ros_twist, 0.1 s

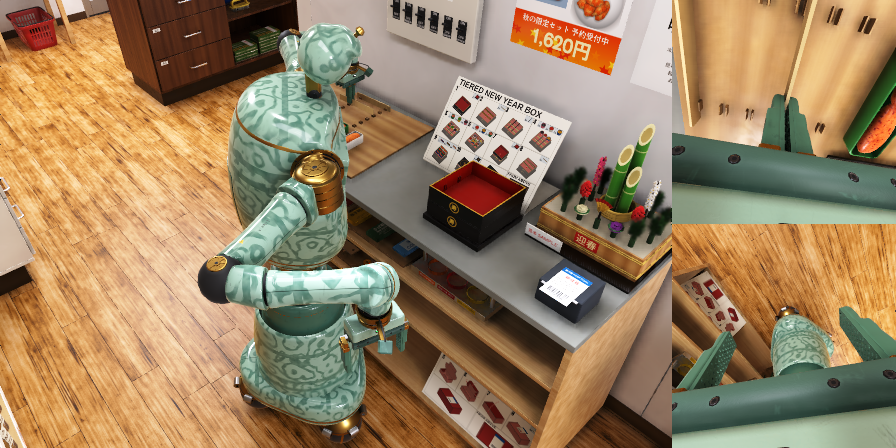R 165 -547 159, 1 0 -100, -94 -34 -1, 110. L 234 726 66, 1 -1 -100, -78 -63 0, 2. Base. Camera 68 -1249 1112, 3 76 -65, 100 -7 -4

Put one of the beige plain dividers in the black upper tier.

right_twist: {linear: {x: 0.000, y: 0.000, z: 0.000}, angular: {x: 0.00, y: 0.00, z: 0.00}}
right_gripper: {position: 0.110}
left_twist: {linear: {x: 0.087, y: -0.199, z: 0.065}, angular: {x: 0.04, y: -0.02, z: 0.15}}
left_gripper: {position: 0.000}
cmd_vel: {linear: {x: 0.000, y: 0.000}, angular: {z: 0.00}}
